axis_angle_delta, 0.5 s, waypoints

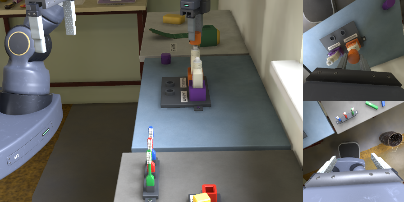R 376 -127 341, 0 0 -100, 0 -100 0, 110. L 499 475 175, 0 0 -100, 22 98 0, 35. Camera 906 -938 625, -34 84 -42, 93 35 -4

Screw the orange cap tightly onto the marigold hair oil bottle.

right position: 0.0 0.0 0.0
left position: 0.1 0.0 -2.7; gripper: 3.2
